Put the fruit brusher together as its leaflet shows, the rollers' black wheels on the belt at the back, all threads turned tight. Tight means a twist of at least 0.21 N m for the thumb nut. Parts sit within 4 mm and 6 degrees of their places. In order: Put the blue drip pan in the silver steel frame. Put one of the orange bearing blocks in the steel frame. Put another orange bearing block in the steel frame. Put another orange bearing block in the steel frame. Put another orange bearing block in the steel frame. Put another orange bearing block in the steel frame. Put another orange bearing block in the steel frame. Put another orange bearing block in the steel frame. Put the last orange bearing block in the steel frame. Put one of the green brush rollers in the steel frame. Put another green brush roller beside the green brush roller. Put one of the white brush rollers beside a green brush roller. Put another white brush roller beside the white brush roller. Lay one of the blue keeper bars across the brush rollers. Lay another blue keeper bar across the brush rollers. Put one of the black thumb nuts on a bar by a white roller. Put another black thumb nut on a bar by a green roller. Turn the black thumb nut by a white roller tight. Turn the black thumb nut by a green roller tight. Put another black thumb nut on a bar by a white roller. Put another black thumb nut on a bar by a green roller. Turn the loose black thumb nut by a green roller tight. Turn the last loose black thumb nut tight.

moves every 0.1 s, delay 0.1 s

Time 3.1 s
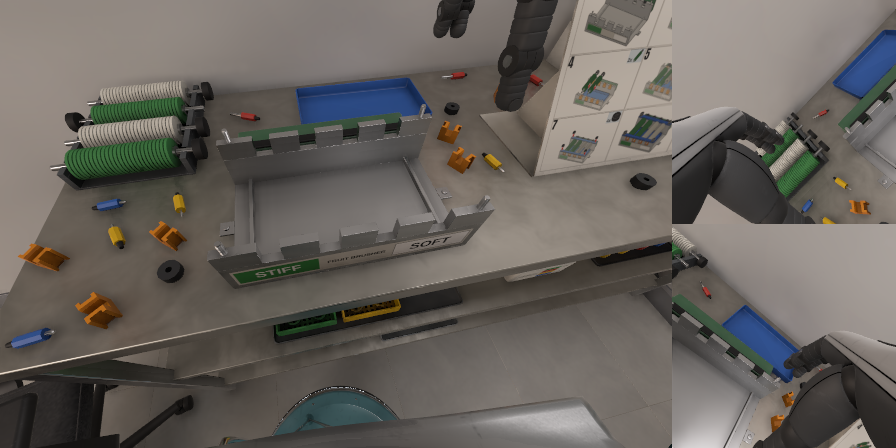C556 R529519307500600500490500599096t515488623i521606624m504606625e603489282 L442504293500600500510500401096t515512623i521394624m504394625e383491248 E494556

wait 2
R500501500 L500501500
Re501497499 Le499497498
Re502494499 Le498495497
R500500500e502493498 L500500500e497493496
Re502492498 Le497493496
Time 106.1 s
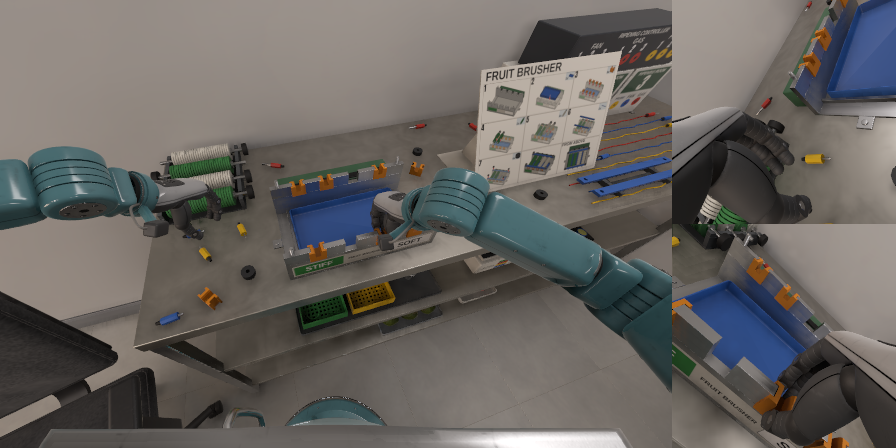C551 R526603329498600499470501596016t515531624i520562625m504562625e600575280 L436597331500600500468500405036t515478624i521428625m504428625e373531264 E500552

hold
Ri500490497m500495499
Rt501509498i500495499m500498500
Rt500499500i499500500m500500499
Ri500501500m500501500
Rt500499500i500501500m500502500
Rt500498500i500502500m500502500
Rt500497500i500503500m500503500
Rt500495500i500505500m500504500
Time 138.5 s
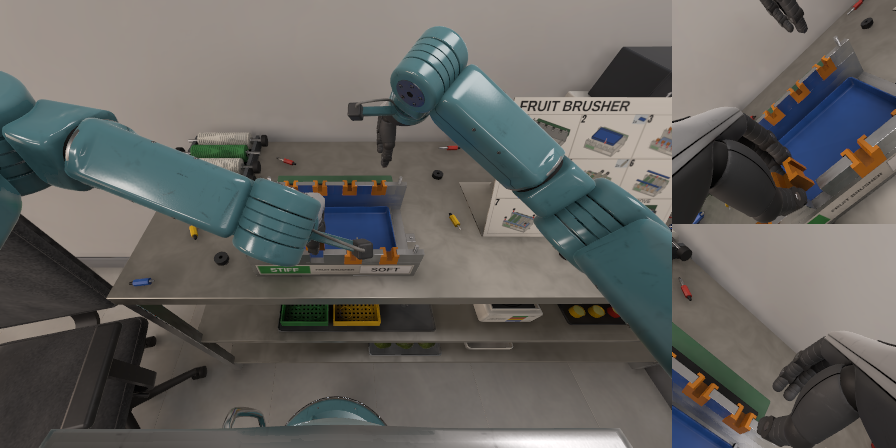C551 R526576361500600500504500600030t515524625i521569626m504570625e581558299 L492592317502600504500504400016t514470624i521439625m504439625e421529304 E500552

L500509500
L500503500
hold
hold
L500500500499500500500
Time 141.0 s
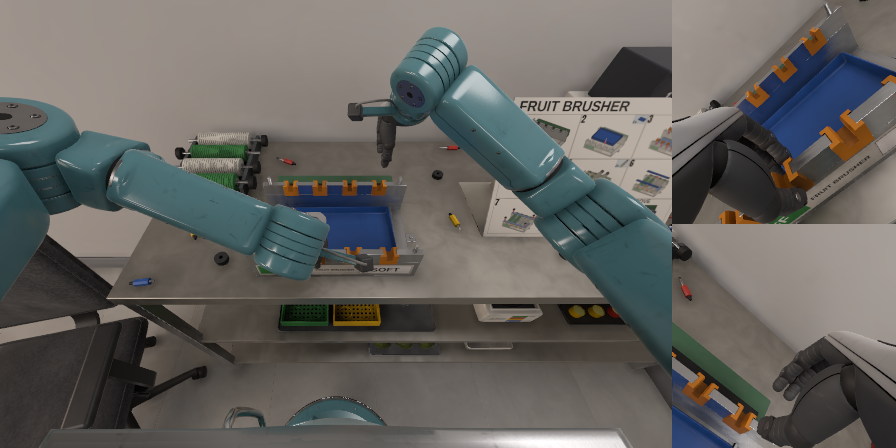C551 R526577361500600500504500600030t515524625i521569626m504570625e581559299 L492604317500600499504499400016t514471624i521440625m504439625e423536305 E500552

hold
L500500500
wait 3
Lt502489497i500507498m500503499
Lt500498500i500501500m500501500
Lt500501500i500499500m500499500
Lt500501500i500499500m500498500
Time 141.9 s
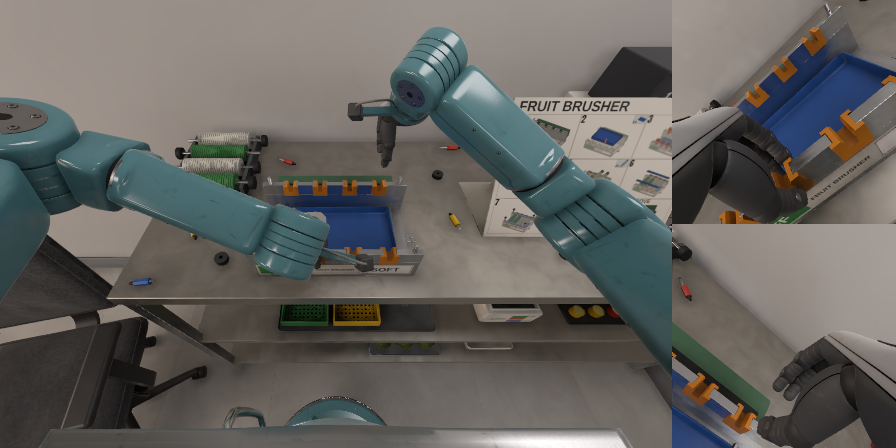C551 R526577361500600500504500600030t515524624i521569626m504570625e581558299 L492604317500600499504499400018t515471624i521439625m504438626e423536305 E500552

Lt500501500i500498500m500498500
Lt500502500i500497500m500497500
Lt500505500i500493500m500494500
Lt501504500
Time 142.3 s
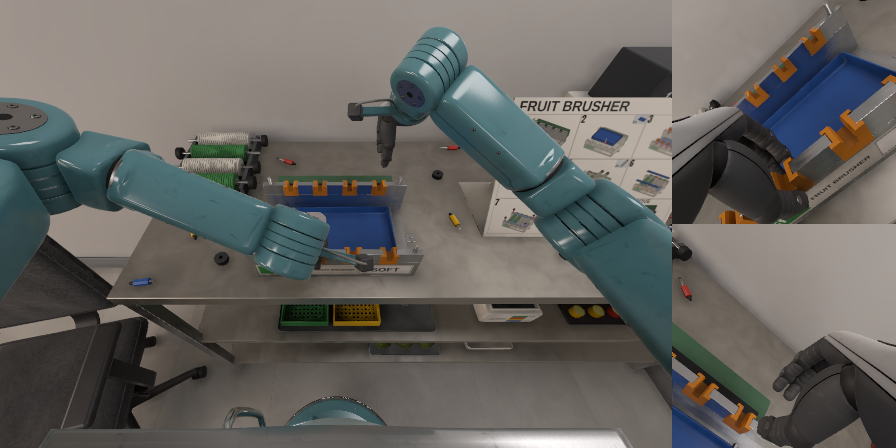C551 R526577361500600500504500600030t515524625i521569626m504570625e581558299 L492604317500600499504499400023t514474625i521436626m504435626e423536305 E500552

Lt501501500
hold
L500495500
L500483501
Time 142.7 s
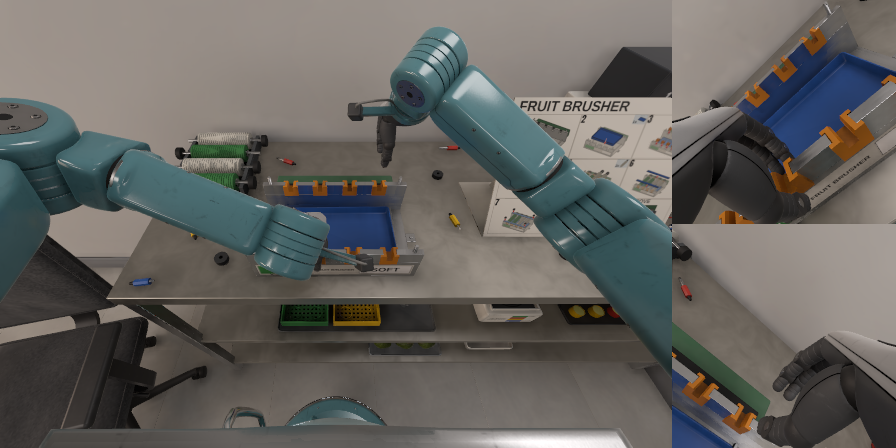C551 R526577361500600500504500600030t515524625i521569626m504570625e581558299 L492603317500600499504499400030t515476625i521431626m504431626e423536305 E500552

L500473501
L500470500
L500475500
L500487500e500489499
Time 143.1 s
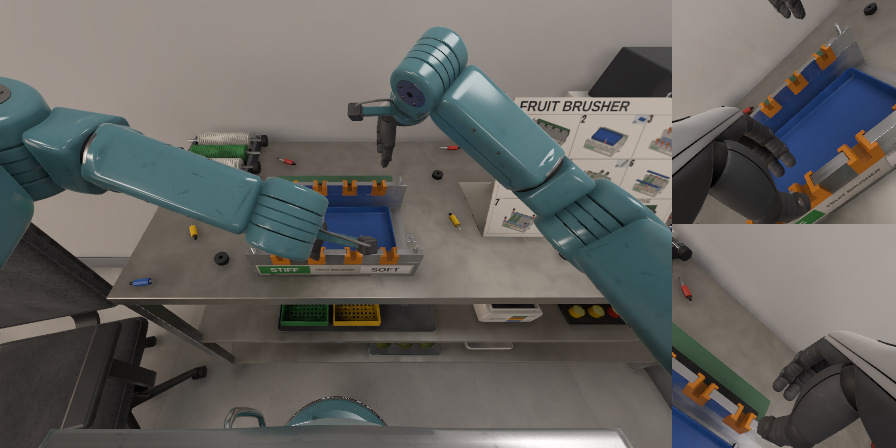C551 R526577361500600500504500600030t515524625i521569626m504570625e581558299 L492592317500600499504499400030t515476625i521431626m504431626e422531305 E500552

L500496500
hold
hold
L500500501
L500497502
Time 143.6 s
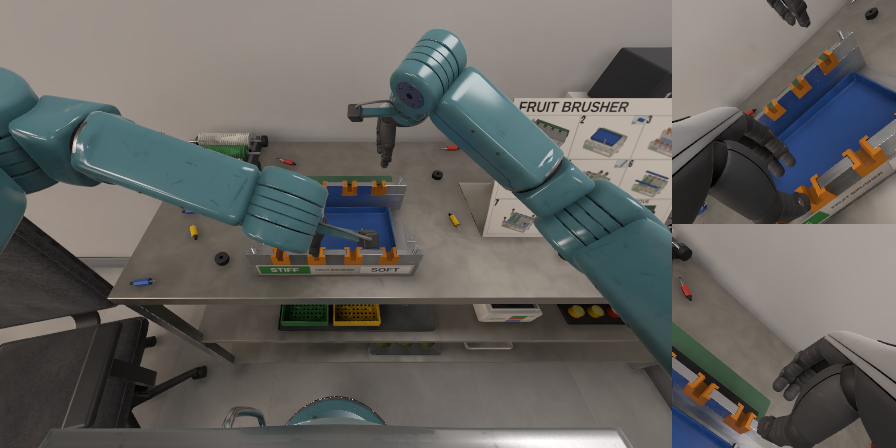C551 R526577361500600500504500600030t515524624i521569626m504570625e581559299 L492591317500600499504499400030t515476625i521431626m504431626e422529304 E500552

L499493506500501499500e492505499
L498487511499502498500e487510497
L494482516499502498500e483513495
L489476522500502498500e480514493
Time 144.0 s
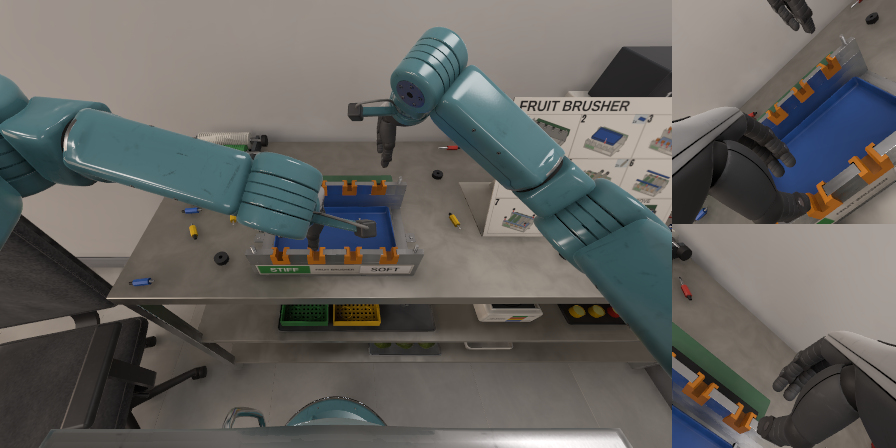C551 R526577361500600500504500600030t515524625i521569626m504570625e581558299 L492588319501600499503499400030t515476625i521431626m504431626e419530304 E500552

L481473526500502498500e476517491
L471471529500501498500e472518488
L461470530500501498500e470518484
L452470530e470517482
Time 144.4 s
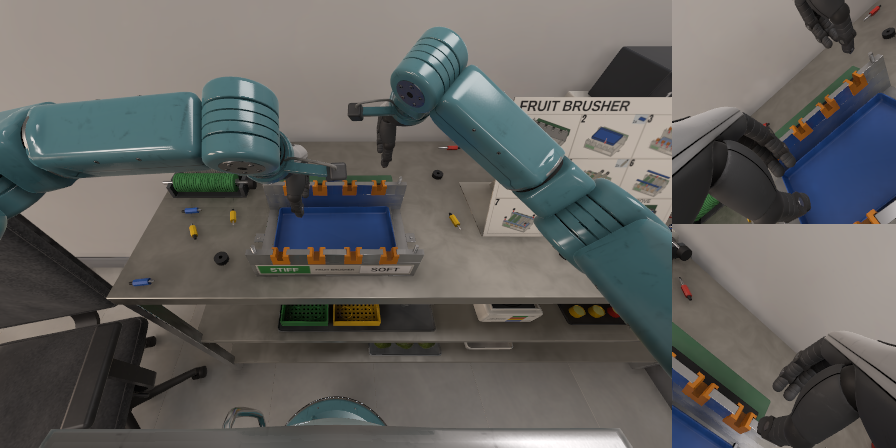C551 R526577361500600500504500600030t515524624i521569626m504570625e581558299 L484576330505600498500498400030t515476625i521431626m504431626e409537300 E500552

L445473527501500501500e472515481
L441477522501500502500e474513480
L441479517501500503500e476511480
L444482511502500503500e479508481
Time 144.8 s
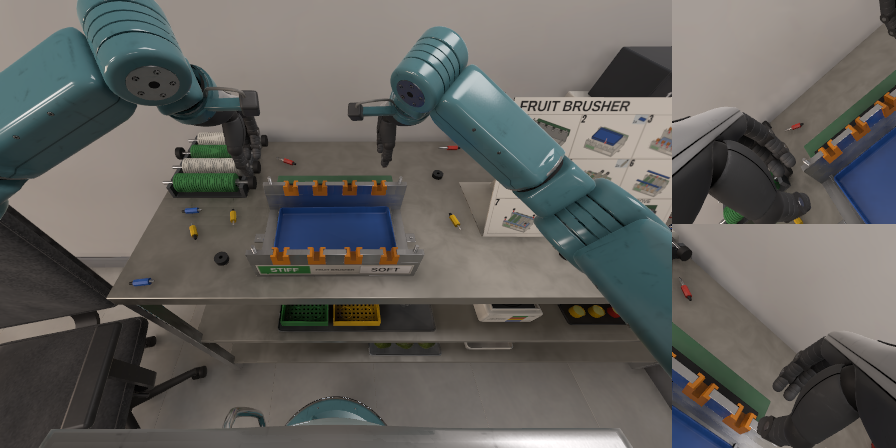C551 R526577361500600500504500600030t515524625i521569626m504570625e581558299 L461564342505600498499498400030t515476625i521431626m504431626e396544291 E500552

L451485507502500503500e482506483
L461489504501500503500e487504487
L474493502e493502492
L488497500
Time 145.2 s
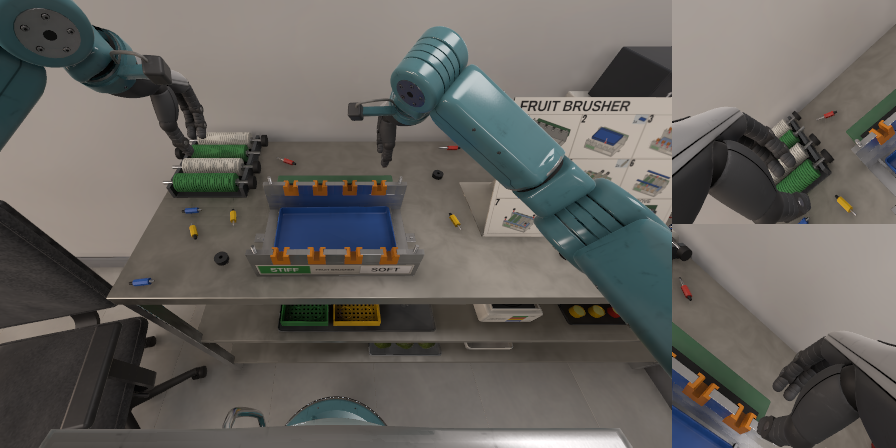C551 R526576361500600500504500600030t515524624i521569626m504570625e581558299 L440557346501600500499500400030t515476625i521431626m504431626e388546284 E500552

L497499500
hold
hold
hold
B503502500
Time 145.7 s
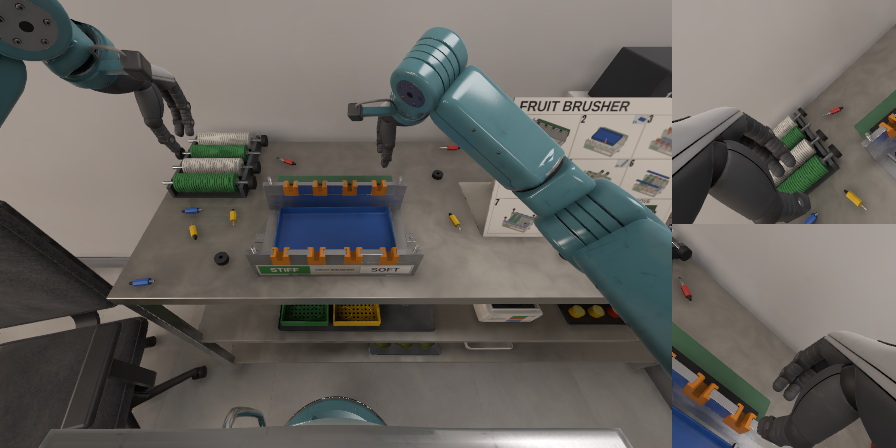C551 R526577361500600500504500600030t515524625i521569626m504570625e581559299 L436557346500600500499500400030t515476625i521431626m504431626e387547283 E500552

B513507500
B527513500
B538519500
B543522501
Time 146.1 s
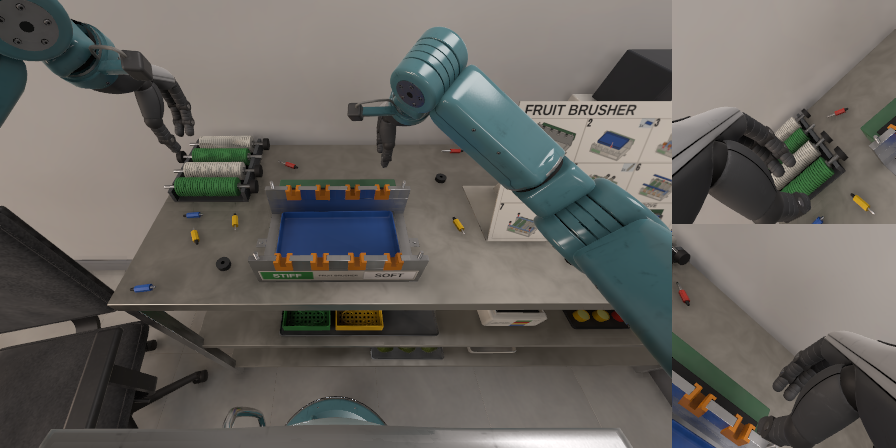C551 R526576361500600501504499600030t515524625i521569626m504570625e580559302 L436556346500600500499500400030t515476625i521431626m504431626e386547286 E500552

B541522501
B533517500
B520510500
hold
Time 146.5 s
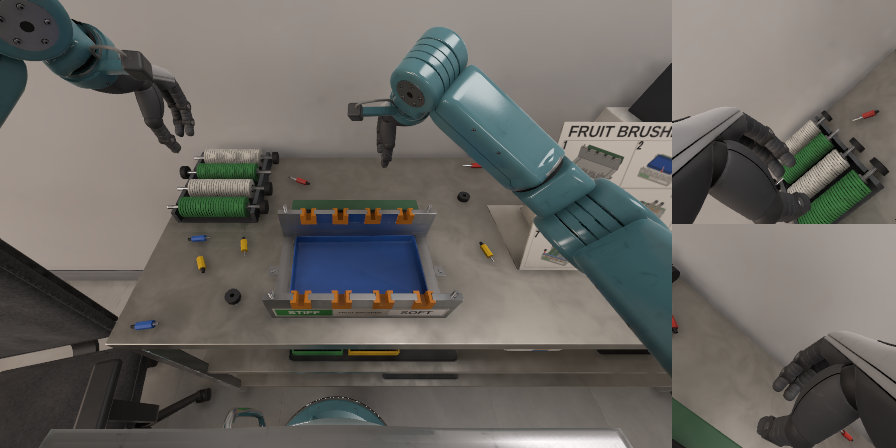C551 R527577361500600500504500600030t515524625i521569626m504570625e582558299 L437557346500600500499500400030t515476625i521431626m504431626e388547283 E500552

hold
hold
hold
hold
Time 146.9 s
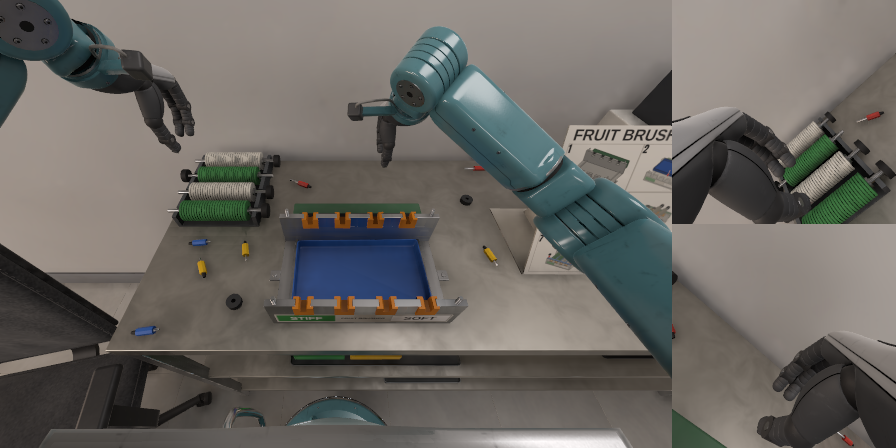C551 R526576361500600500504500600030t515524625i521569626m504570625e581559300 L436556346500600500499500400030t515476625i521431626m504431626e387547284 E500552

hold
hold
Li500499500
Lt500506501i499491501m501507495
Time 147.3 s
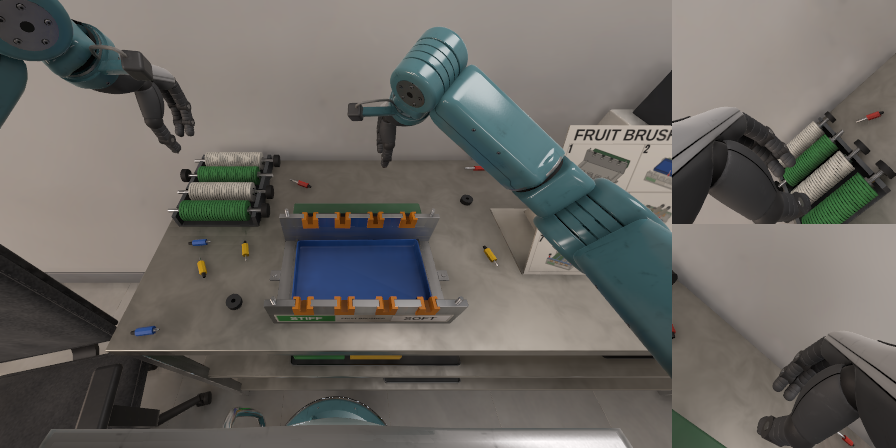C551 R526577361500600500504500600030t515524625i521569626m504570625e581559299 L436557346500600500499500400030t515476625i521431626m504431626e387547283 E500552

Lt500519502i497479502m501521480
Lt500527500i495470499m502524463
Lt500529497i495474496m502516458
Lm501505471
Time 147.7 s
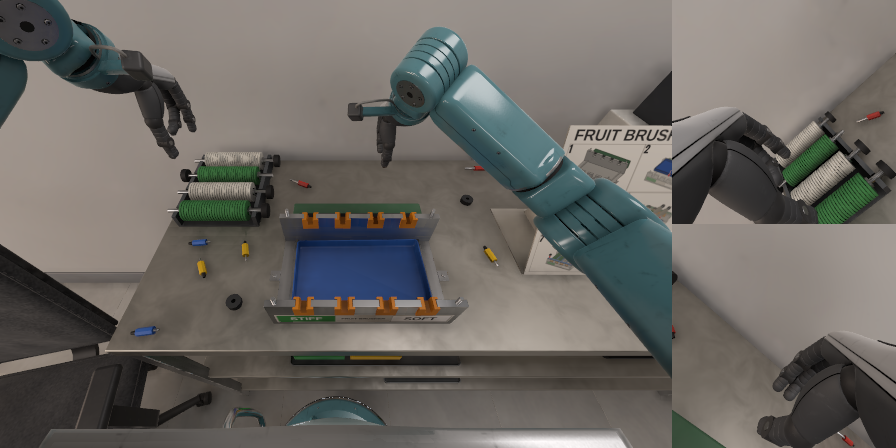C551 R526577361500600500504500600030t515524625i521569626m504570625e581559299 L436557346500600500499500400047t515493626i519410627m505452604e387547283 E500552

Lm500500488
Lm500500496
Li500499500
hold
L500501502t500492501i499510502
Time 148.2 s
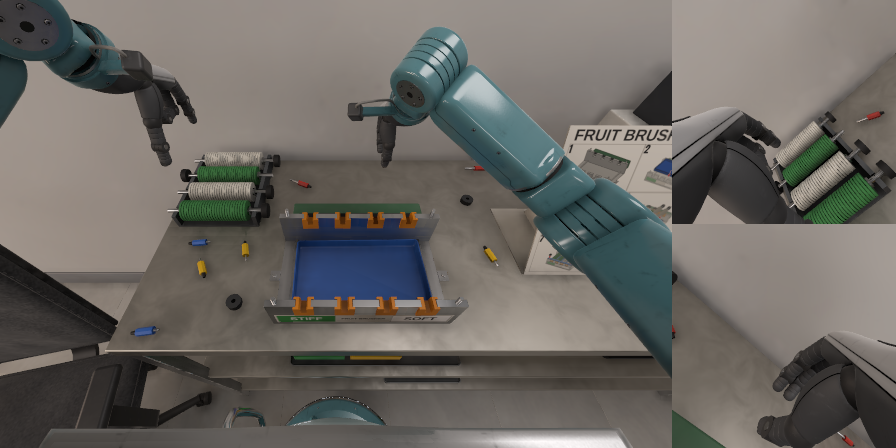C551 R526577361500600500504500600030t515524625i521569626m504570625e581558299 L436557346500600500499500400071t515512623i515394623m506457575e387547283 E500552

L498507512t500487501i499516502
L495513524t500484501i500516501
L491520538t500487500i500512500
L489526548t500487500i500511500
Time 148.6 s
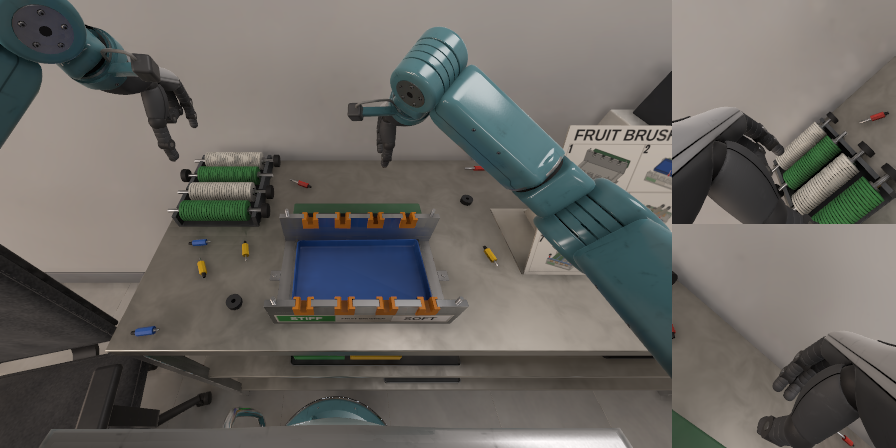C551 R526577361500600500504500600030t515524625i521569626m504570625e581559299 L436558350500600500499500400055t515502624i515407625m506457575e389548284 E500552

L489530553t500493500i500506500m500500499
L489532552t500498500i500502500
L490537548t500498500i500503500
L491544541t501491500i501510500m500500498
